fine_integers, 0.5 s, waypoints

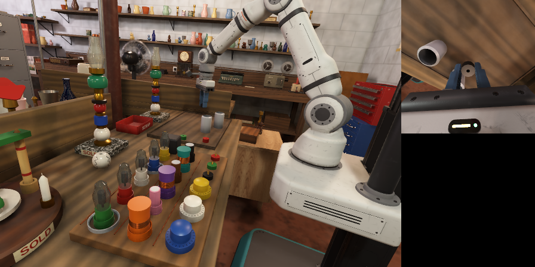R 567 -188 122, 0 0 -100, 78 -63 0, 26. Camera 167 747 340, 37 -86 -35, -90 -42 9
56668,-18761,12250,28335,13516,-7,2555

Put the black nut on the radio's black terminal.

47494,-634,13120,24944,19272,-35,43
